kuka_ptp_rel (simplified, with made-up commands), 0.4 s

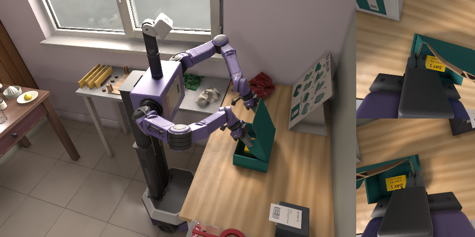R joints 111 37 62 115 -98 -78 116, 555 -115 188, 60 -4 -80, -10 -99 -2, 6. L joints 109 40 66 109 -93 -74 98, 574 126 189, 54 -1 -84, -1 -100 1, 7. Torso joints 824. Base. Camera 611 -1069 1219, -31 68 -66, 94 32 -11

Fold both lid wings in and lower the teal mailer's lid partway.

R: PTP_REL {A1 -6.50, A2 -1.23, A3 -5.49, A4 7.29, A5 -23.65, A6 -10.11, A7 21.34}
R: GRIP(0.0)
L: PTP_REL {A1 -8.45, A2 3.34, A3 -4.50, A4 11.41, A5 -33.95, A6 -5.67, A7 24.17}
L: GRIP(0.0)
SET_torso({t1 1.8})
